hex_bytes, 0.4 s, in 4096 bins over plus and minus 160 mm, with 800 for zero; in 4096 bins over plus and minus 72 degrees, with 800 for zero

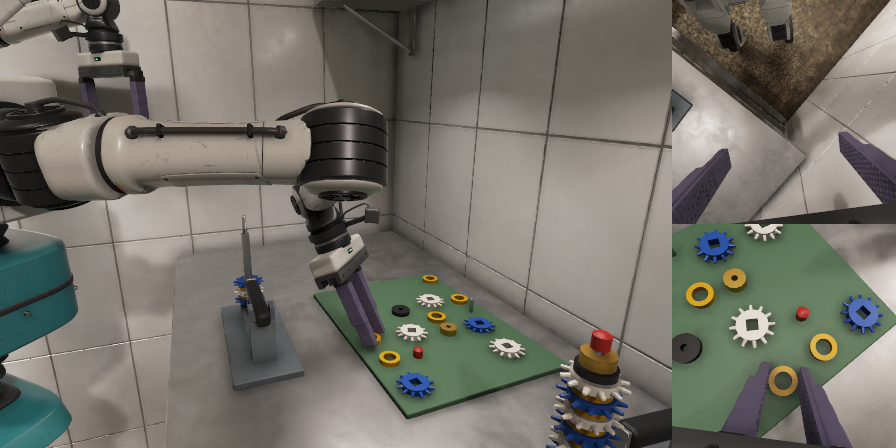R 60 395 652, 39 91 -17, -39 0 -92, 33. L -473 72 937, 0 100 0, -92 0 39, 128. Base. Camera 1272, 0 29 96, 100 1 0

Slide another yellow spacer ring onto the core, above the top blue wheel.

85F80A6C1800800800C7B800800800800800800000800800800
